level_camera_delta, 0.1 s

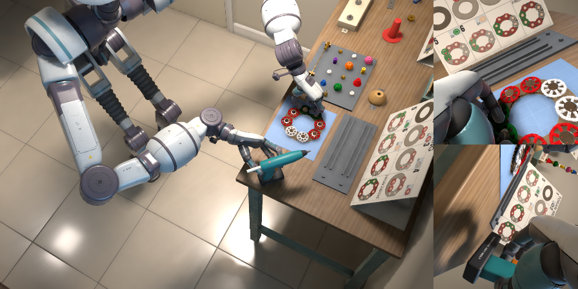R 51 1383 648, 33 19 -93, 94 5 34, 39, tips 26 49 153, 34 96 156, 5 121 154. L 234 1461 938, -9 99 -14, -86 0 51, 17, tips 24 -32 133, 25 -85 135, 8 -54 93. Base. Camera 1476, -7 88 48, 100 8 0

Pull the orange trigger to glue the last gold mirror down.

R500499500500500500485t506522491i497476495m500500500 L498491499501499500512t500509501i499492500m500500500 B500500500
